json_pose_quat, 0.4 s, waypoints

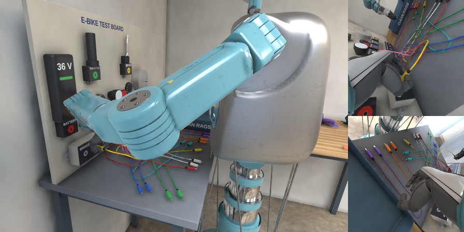R 357 -319 90, 18 -29 -94, -13 94 -31, 12, tips 17 28 106, 18 66 108, 6 43 74. L 503 212 98, 30 -2 -95, 5 100 0, 1, tips 18 -35 105, 18 -57 107, 7 -45 62. Base. Camera 92 738 429, 26 -92 -30, -96 -29 4
{"right": {"position": [0.357, -0.319, 0.090], "rotation": [0.077, -0.077, 0.982, -0.153], "gripper": 0.012, "thumb": [0.017, 0.028, 0.106], "index": [0.018, 0.066, 0.108], "middle": [0.006, 0.043, 0.074]}, "left": {"position": [0.503, 0.212, 0.098], "rotation": [0.154, 0.024, 0.988, -0.005], "gripper": 0.001, "thumb": [0.018, -0.035, 0.105], "index": [0.018, -0.057, 0.107], "middle": [0.007, -0.045, 0.062]}, "base": [0.000, 0.000, 0.000]}

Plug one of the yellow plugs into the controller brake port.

{"right": {"position": [0.358, -0.319, 0.089], "gripper": 0.013, "thumb": [0.017, 0.027, 0.107], "index": [0.017, 0.066, 0.108], "middle": [0.006, 0.044, 0.075]}, "left": {"position": [0.525, 0.213, 0.064], "rotation": [0.113, -0.001, 0.994, -0.001], "gripper": 0.000, "thumb": [0.019, -0.047, 0.100], "index": [0.021, -0.044, 0.098], "middle": [0.007, -0.045, 0.063]}, "base": [0.001, 0.000, 0.000]}
